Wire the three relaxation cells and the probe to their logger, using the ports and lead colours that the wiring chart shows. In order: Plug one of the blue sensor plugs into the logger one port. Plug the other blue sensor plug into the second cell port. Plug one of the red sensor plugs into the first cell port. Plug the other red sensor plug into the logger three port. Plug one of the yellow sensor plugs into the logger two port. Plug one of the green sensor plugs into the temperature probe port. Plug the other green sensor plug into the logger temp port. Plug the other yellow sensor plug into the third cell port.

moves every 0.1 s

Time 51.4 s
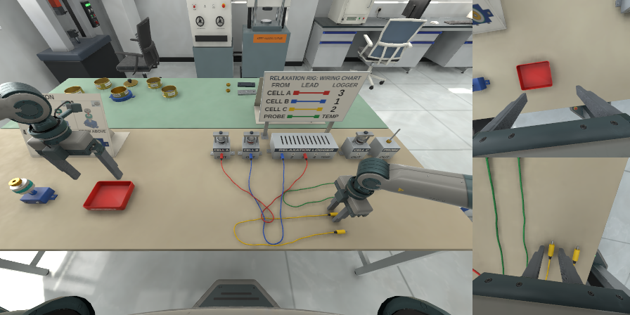C548 R593663325500600499508499400036e658567278 L387614333500600500600500502128e346510268 E500549

hold
R500499499501500500464
hold
hold
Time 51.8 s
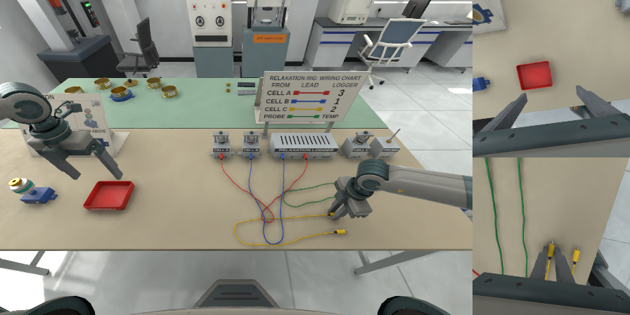C548 R593663324500600500508500400013e658567278 L387615333500600500600500502128e346510268 E500549

hold
hold
hold
R500495500
R500489500e501492502
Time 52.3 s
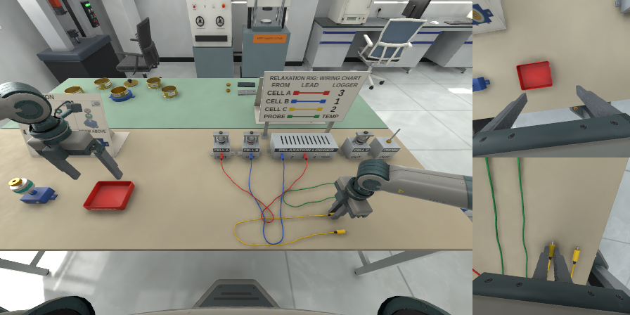C548 R593663324500600500508500400012e658567278 L387615333500600500600500502128e346510268 E500549

R499475501500498500500
R498464504500496500500
R494459512499489500500
R489463523499481500500
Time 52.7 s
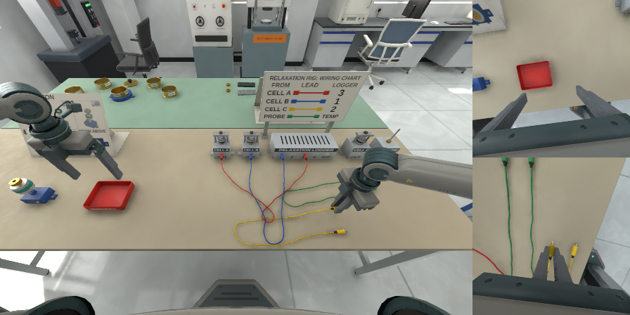C548 R592651327500600500516500401012e659562279 L387614333500600500600500502128e346510268 E500549

R483474537499470500500
R478486549500462500500
R474494557500455500500
R472498561501451500500
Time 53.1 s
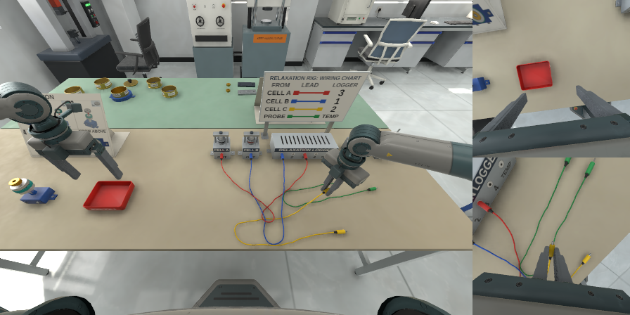C548 R586647341500600499551499414012e653562291 L387614333500600500600500502128e346510268 E500549

R471498563501449500500e463501555
R471498563501449500500e461499553
R471499563501450500500
R473501561501452500500
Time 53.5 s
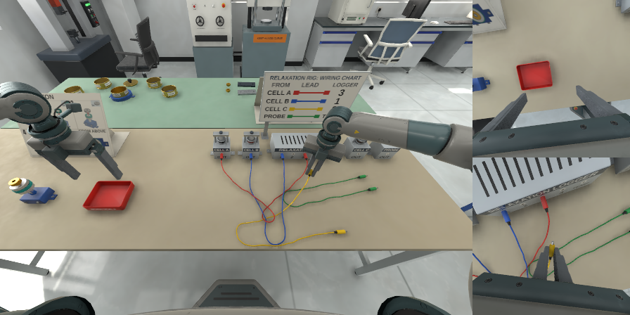C548 R574646365500600498593499463012e640562309 L387614332500600500600500502128e346510267 E500549

R477506557501459500500
R482510551501467500500
R488515541502478500500
R494517531502487500500
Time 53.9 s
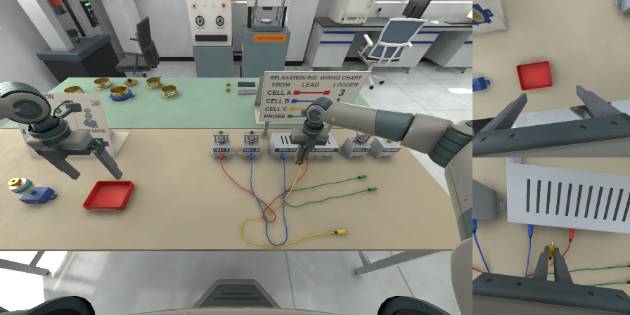C548 R568650381500600499600500499012e627564321 L387614332500600500600500502128e346510267 E500549

R498516521
R501512513
R501507507501499500500
R501504503
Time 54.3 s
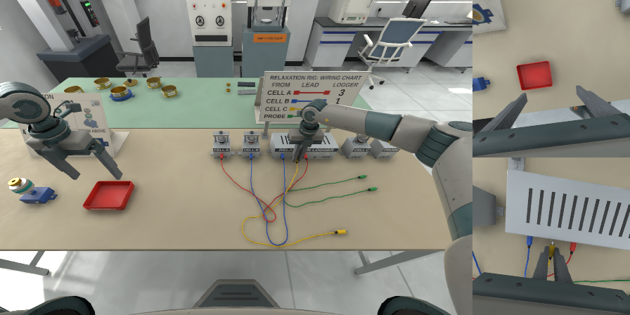C548 R568654386500600500600500502012e622567323 L387614332500600500600500502128e346510267 E500549

hold
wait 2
R500499499
R499499501
R499499503
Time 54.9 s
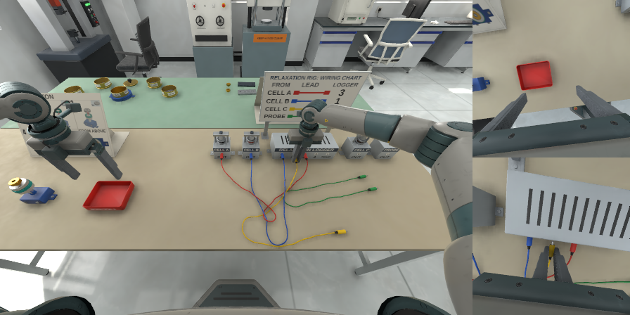C548 R567654386500600500600500502012e622567324 L387614332500600500600500502128e346510267 E500549

R499499505
R499499506
R500499506
R500499506
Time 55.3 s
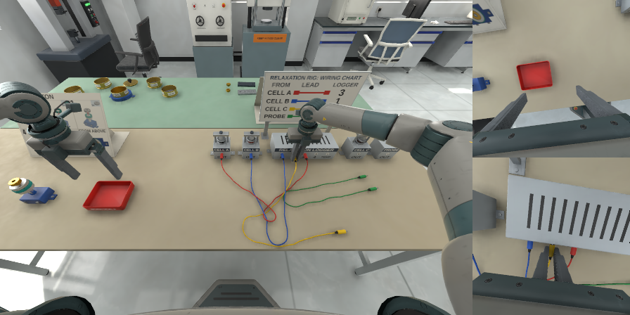C548 R567655388500600500600500502012e620567325 L387614332500600500600500502128e346510267 E500549

R501498507
R501498507
R501499508
R501499510
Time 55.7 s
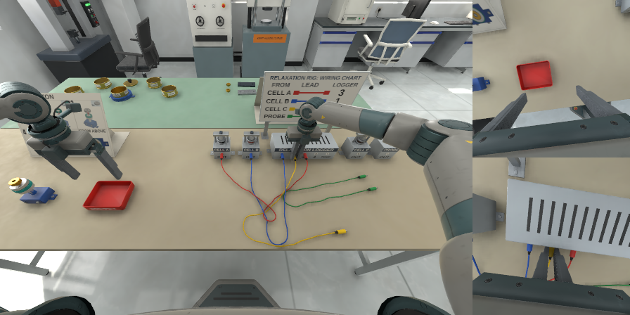C548 R567654390500600499600500503012e619567326 L387614332500600500600500502128e346510267 E500549

R501499511
R501499512
R501499513
R501499513
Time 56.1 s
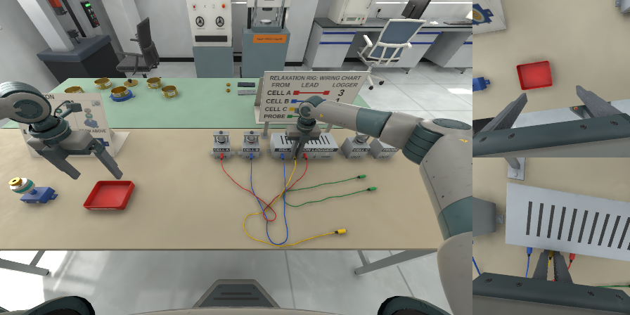C548 R567654392500600498600500503012e617567328 L387614333500600500600500502128e346510268 E500549

R501500500501500500500
R501500500502500500500
hold
hold
